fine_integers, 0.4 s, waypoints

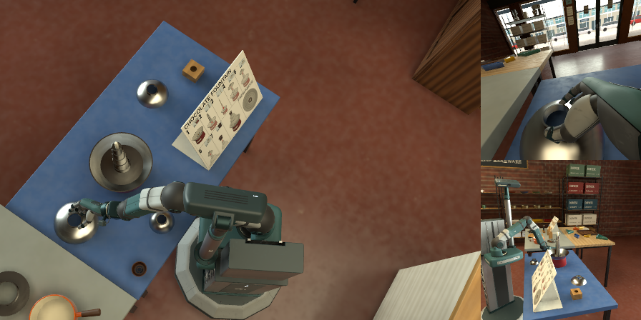R 55 679 49, -52 59 -62, 75 66 0, 33, tips 15 13 124, 15 79 125, 6 44 64. Base. Camera -314 287 2131, 30 -11 -95, 5 -99 13
5542,67870,4921,-9415,-20748,-4605,3335,1495,1275,12445,1470,7862,12542,634,4358,6449,0,0,0

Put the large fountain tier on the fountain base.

6590,66921,10921,-9423,-20743,-4623,1853,1527,2659,12225,1607,6517,12345,634,4433,6328,34,0,-5
